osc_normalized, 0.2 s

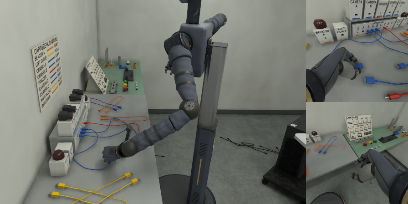R 265 -371 240, 19 49 -85, 93 -36 0, 17, tips 15 24 125, 15 70 125, 6 44 74, -10 40 66, -21 39 59. L 290 485 21, 18 -59 -79, -96 -29 0, 1, tips 16 -34 123, 16 -60 124, 6 -40 64, -10 -38 59, -20 -38 54. Base. Camera -221 1397 776, 30 -87 -40, -94 -34 5

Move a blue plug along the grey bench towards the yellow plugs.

[0.000, 0.000, 0.000, 0.000, 0.000, 0.000, 0.64, 0.000, 0.000, 0.000, 0.000, 0.000, 0.000, 0.000, 0.000, 0.000, 0.000, 0.000, 0.000, 0.000, 0.000, 0.000, -0.056, -0.014, 0.088, 0.010, -0.006, -0.051, 1.00, 0.000, 0.000, 0.000, 0.000, 0.000, 0.000, 0.000, 0.000, 0.000, 0.000, 0.000, 0.000, 0.000, 0.000, 0.000, 0.000, 0.000, 0.000]
